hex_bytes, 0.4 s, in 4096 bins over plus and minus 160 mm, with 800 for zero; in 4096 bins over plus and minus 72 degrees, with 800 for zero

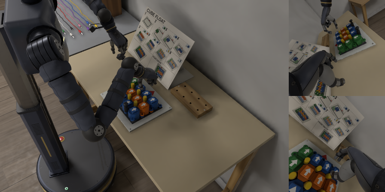R 9 959 957, 0 100 0, 78 0 62, 41, tips 15 19 124, 24 75 125, 6 75 125, -10 39 63, -22 40 57. L -145 960 1195, 0 100 0, -73 0 69, 41, tips 15 -8 125, 15 -85 125, 6 -43 74, -10 -40 66, -21 -39 60. Camera 1089, 0 74 68, 100 0 0

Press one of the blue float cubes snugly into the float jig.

6296C756E8048006FE5B88007D98008008298008008278007F380481F80B7F4819800800800800800800918800800800800800800800800800800800800800800800
